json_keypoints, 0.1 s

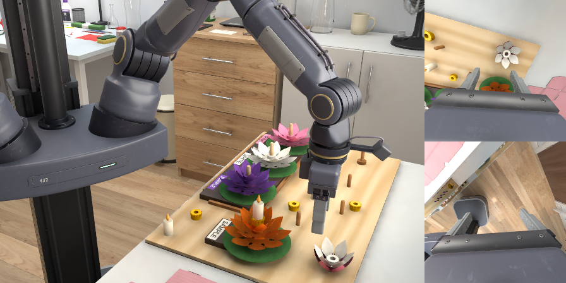R 395 -393 283, 0 0 -100, 0 -100 0, 110. L 565 341 98, -1 0 -100, 66 -75 0, 69. Base. Camera 1106 -193 585, -79 44 -42, 49 87 0
{"right": {"points": [395.0, -392.7, 403.0, 394.8, -327.7, 283.0, 394.8, -457.7, 283.0]}, "left": {"points": [566.2, 340.6, 218.4, 595.0, 307.2, 98.2, 535.8, 374.2, 98.6]}, "base": [0.0, 0.0, 0.000]}

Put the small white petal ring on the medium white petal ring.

{"right": {"points": [395.0, -392.5, 403.0, 394.9, -327.5, 283.1, 394.9, -457.5, 283.0]}, "left": {"points": [601.9, 340.8, 205.4, 631.8, 307.2, 85.5, 572.0, 373.5, 85.3]}}
